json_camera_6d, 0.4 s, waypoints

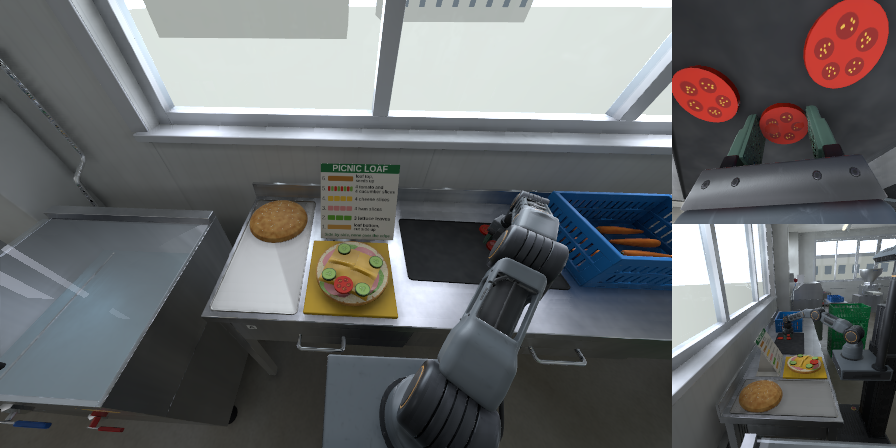R 574 76 806, 0 70 72, 51 62 -60, 52. Base. Camera 648, 0 -70 -72
{"arm": {"position": [0.574, 0.076, 0.806], "rotation": [0.862, -0.365, 0.351, 0.507, 0.616, -0.603], "gripper": 0.052}, "base": [0.000, 0.000, 0.000]}

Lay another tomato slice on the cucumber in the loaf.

{"arm": {"position": [0.570, 0.062, 0.789], "rotation": [0.862, -0.366, 0.351, 0.507, 0.613, -0.606], "gripper": 0.051}, "base": [0.000, 0.000, 0.000]}
